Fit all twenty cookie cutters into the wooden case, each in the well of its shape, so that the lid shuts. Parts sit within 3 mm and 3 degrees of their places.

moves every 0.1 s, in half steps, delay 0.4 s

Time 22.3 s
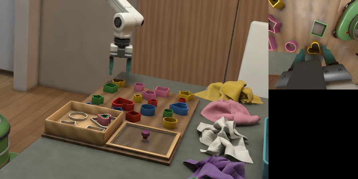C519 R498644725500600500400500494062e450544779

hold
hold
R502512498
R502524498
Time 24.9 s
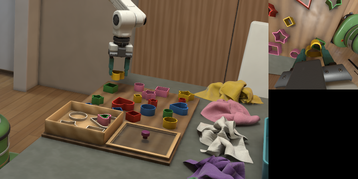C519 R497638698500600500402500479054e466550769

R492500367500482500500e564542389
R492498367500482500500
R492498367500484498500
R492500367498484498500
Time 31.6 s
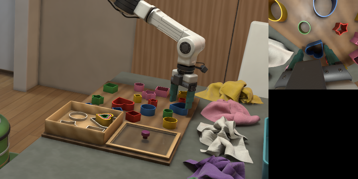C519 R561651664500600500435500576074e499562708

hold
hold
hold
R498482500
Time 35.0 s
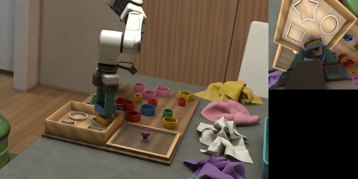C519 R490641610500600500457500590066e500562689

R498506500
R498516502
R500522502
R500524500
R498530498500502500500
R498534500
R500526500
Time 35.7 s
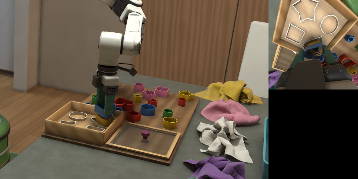C519 R490643610500600500457500590066e499563689

R500516500498500500506
R498508500
R500502500
hold
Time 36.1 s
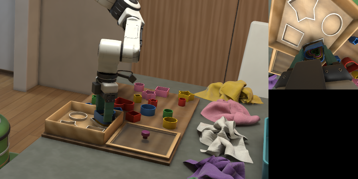C519 R490650610500600501458499591066e497567688

hold
hold
R500482500
R500464502
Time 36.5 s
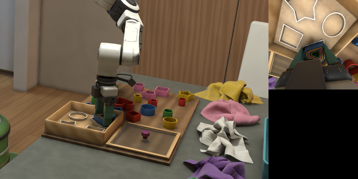C519 R490651610500600500458500591072e497567689

R499454506500494500500
R501456512502484500514e513476515
R507472531502462500500
R512490549500440500500
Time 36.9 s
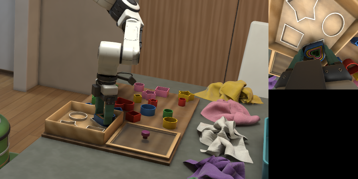C519 R490647610500600500458501591072e498566689

R514500565500422500500
R516500574500412500500
R515498578500406500500e475524584
R515498578500404500500e469524582
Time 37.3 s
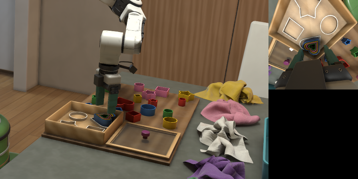C519 R491642617500600500435500576081e499564697

R515500578500406500500e461528579
R515500578502406500500e457528575
R517500578502406500500
R517500578500406500500
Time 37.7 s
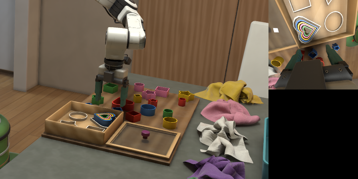C519 R495641633500600500401501517086e493570715

R516504574500410500500
R512510565502420500500
R510514549502442500500
R505516531500464500500
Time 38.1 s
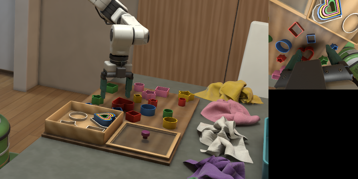C519 R498641650500600500414500449086e482577731

R503516514500482500500
R502510504
R500504500
hold
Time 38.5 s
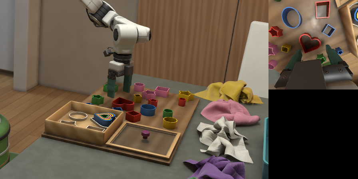C519 R501644661500600500445500416086e472582739

hold
R502512498
R502524498
R500534500e496506498
R500536500498500500490
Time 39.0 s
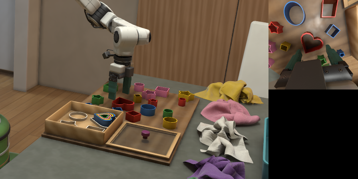C519 R501646661500600500448500415086e471583739

R500526500
R500512500500500500500
hold
hold
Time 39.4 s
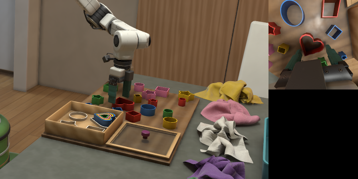C519 R501651661500600500447500415086e470584738

hold
hold
R500498500500500500497
hold
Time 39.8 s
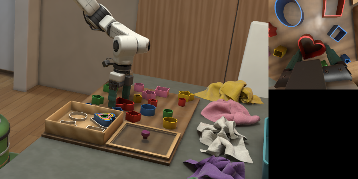C519 R501654661500600500447500415078e470585737

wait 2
R500482500
R498462500
R498440496500498500500
R497428488500494500500
R491442463500480500500
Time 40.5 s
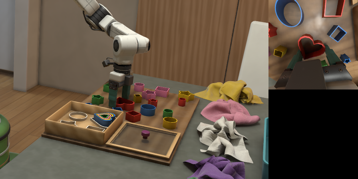C519 R501653661500600500447500415078e470584738

R484468432500464500500
R478488404500448500500e518532413
R474496385500438500500e515536393
R471500377500432500500e506538382
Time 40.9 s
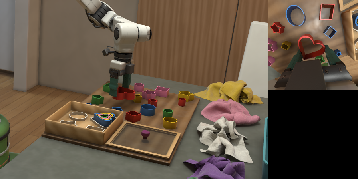C519 R500639657500600500454500411078e474583736

R471500377500432500500e500532380
R472500383500436500500e498520387
R475500393500442498500e499510400
R483502420498456498500
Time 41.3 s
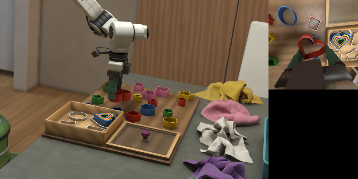C519 R495638634500600500496500400078e477590714

R490502451498474498500
R498506478498488500500
R501510492498496500500
R502510500
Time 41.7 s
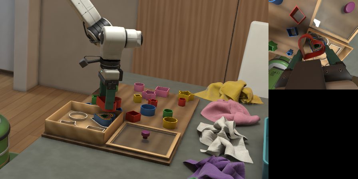C519 R490638612500600501537501407078e476593693

R500508502
hold
R500502500
hold
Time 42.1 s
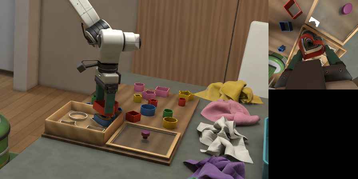C519 R489640609500600500542500409078e475594690

hold
hold
hold
hold
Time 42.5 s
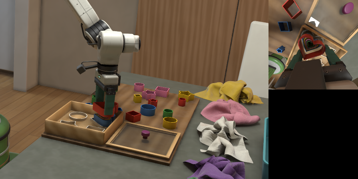C519 R489641609500600500542500409078e475594690

R500506502
R500516502
R500522502
R500524500
R500530500
R500536498
R500528498
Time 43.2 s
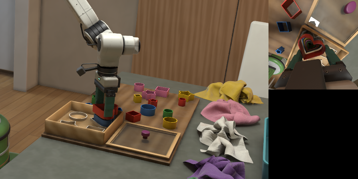C519 R489644609500600500542500409078e474595691

R500516500500500500506e500500500
R500506500e504498502
R500502500
hold
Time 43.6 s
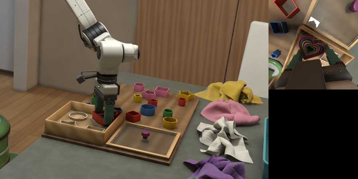C519 R490651609500600500542500409078e472596690

hold
hold
hold
hold
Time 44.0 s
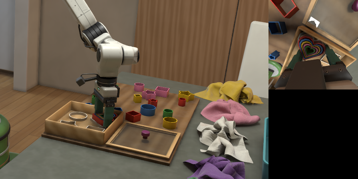C519 R490651609500600500542500409083e472596691

R500482500
R500464502
R497452508500502500500
R492454517500508500460
R480472540500520500460e499500540
R470490568500530500460e486508565
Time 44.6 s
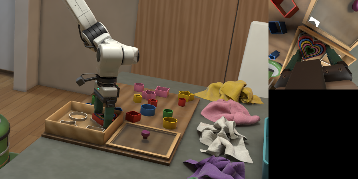C519 R490649609500600500542500409084e473596691

R460498591500540500500e476510588
R453500604502548500460e475504602
R453506604502550500467e479492605
R458512595502544500500e483482599
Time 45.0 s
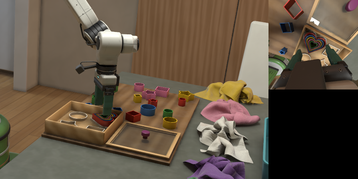C519 R487642616500600500532499405080e472596699

R468516571502532502500
R478518544502520502500
R490516521502510502500
R497510508
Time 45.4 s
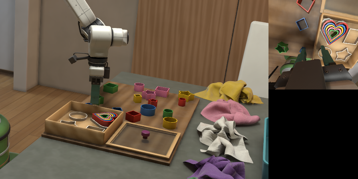C519 R477642637501600499499499400044e467595722

hold
R500502500500500500500
hold
hold
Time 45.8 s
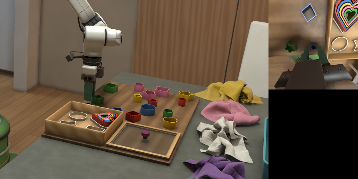C519 R473646645500600500486500401033e466593728

hold
R500510500
R500522498
R500532498
R500534500500500500489
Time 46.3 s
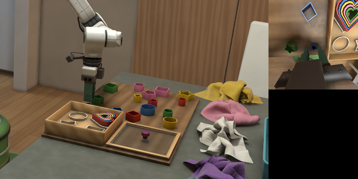C519 R473646645500600500486500401033e466593728

R498524502
R500510500
hold
R500500500
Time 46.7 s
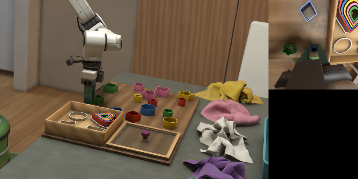C519 R474652645500600500486500401033e465594728

hold
hold
hold
hold
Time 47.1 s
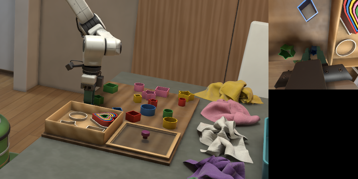C519 R473654645500600500486500401026e464594728

R500484500
R500462500
R498438496500502500500
R495428488500504500500e527488484
R491444465500508500500e549480462
R483468438500516500500e556482437
R478486410500524500500e544494408
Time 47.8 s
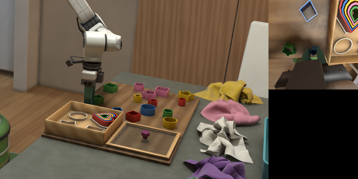C519 R473646645500600500485500401026e466593727

R471496391500528500500e532502388
R468500385498530500500e525498380
R468500385498530500500e518492381
R472500389498528500500e512486387
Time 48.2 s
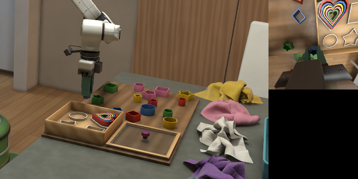C519 R470638632500600500474500403026e476590714

R475500399498526500500e507482398
R482500426498518500500e502484426
R490502453498512500500
R496508480
